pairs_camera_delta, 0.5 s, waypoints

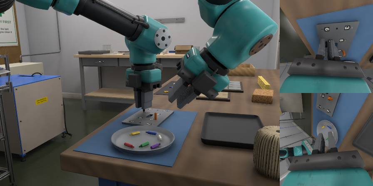R 83 9 535, -59 66 47, 80 55 24, 14. L 12 31 723, 2 97 22, 76 13 -64, 13. Camera 224, -2 -98 -22

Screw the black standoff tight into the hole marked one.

L: position x=+0 y=+0 z=+0 rotation rx=-1.3 ry=-58.9 rz=-13.2
